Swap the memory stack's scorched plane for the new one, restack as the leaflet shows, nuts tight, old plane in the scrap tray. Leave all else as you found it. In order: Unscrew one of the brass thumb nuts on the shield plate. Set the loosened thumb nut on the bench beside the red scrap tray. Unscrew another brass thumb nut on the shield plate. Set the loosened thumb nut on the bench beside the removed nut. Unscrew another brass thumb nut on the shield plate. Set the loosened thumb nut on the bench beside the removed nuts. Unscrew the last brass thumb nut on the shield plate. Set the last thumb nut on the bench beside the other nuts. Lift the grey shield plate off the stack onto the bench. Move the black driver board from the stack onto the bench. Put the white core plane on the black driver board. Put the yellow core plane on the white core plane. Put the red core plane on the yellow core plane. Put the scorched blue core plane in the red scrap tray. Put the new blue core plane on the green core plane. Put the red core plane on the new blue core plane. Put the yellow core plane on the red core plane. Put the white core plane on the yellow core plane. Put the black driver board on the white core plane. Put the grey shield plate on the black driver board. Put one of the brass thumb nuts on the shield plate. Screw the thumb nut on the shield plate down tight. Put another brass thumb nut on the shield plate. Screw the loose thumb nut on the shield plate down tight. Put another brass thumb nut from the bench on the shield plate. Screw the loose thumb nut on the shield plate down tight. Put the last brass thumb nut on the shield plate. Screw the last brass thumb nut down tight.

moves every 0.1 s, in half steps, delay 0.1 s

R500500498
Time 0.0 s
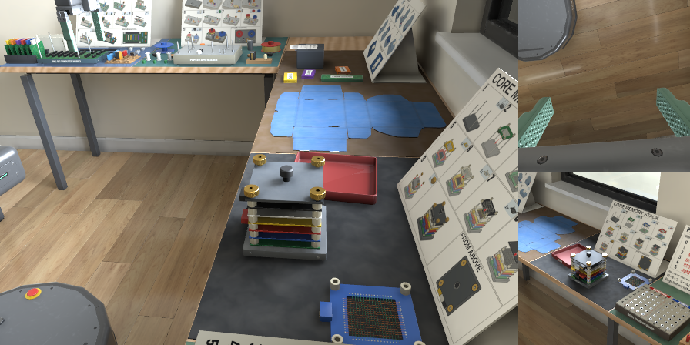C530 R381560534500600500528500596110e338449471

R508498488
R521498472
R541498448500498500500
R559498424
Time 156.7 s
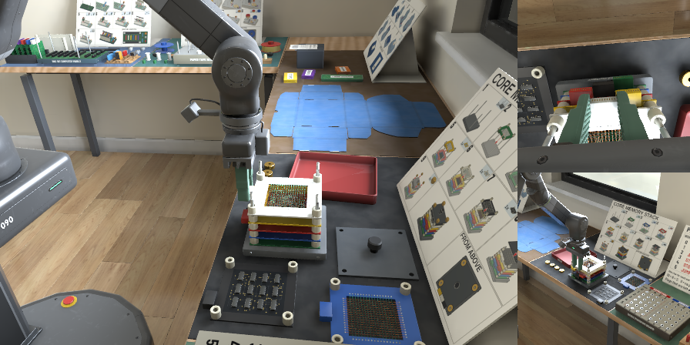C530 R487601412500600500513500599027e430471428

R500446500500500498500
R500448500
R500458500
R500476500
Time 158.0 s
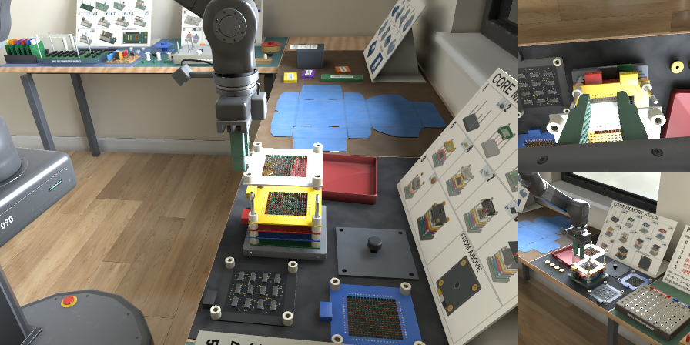C530 R486585407500600500513500599027e420463426

R460496404
R460508404
R463526409
R471558430498502500500
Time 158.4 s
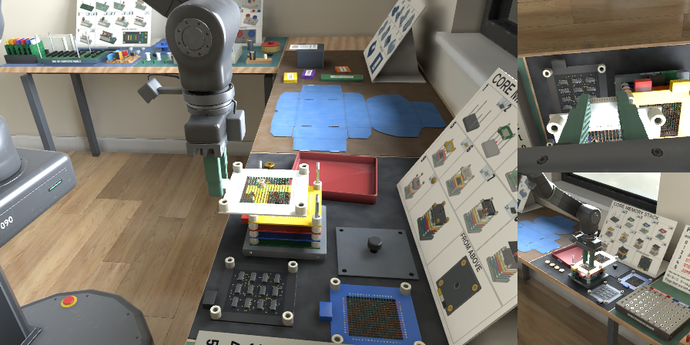C530 R477585387500600501513499599027e417462415

R482584455
R490596479
R495594495
R498572502
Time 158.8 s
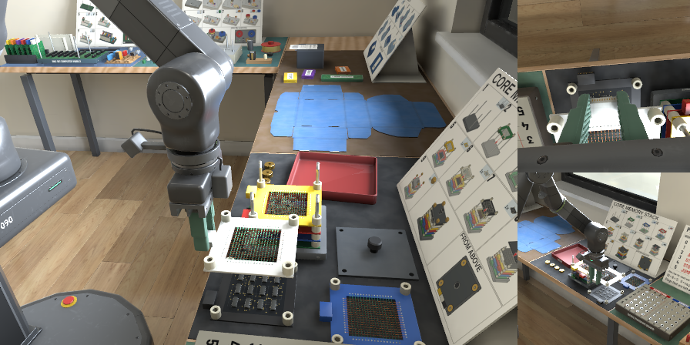C530 R473604375499600500514500599027e429473406

R498544502
R498518500
R498504500
hold
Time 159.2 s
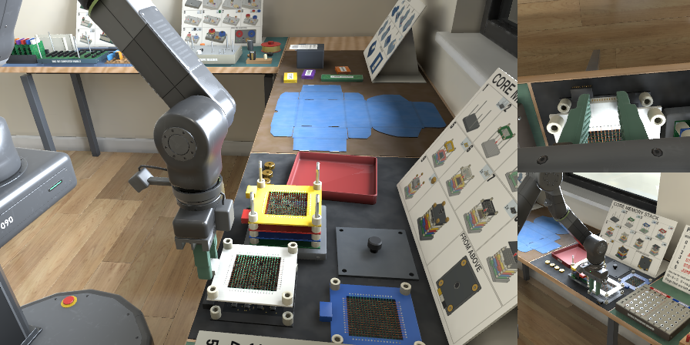C530 R473613375500600500514500599027e432476405

hold
R498512500
R498526500
R500528500
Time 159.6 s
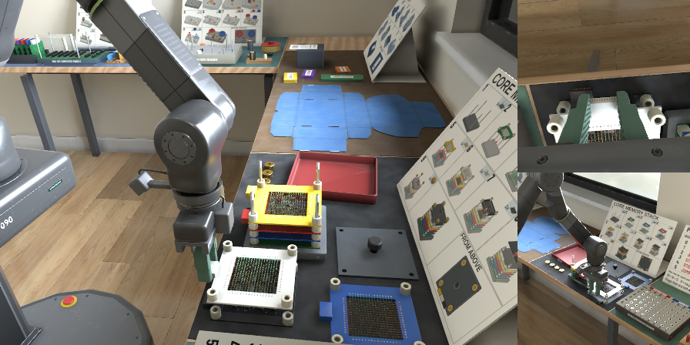C530 R472616376499600500514500599027e434478405

R500520502502500500511
R498512502
hold
hold
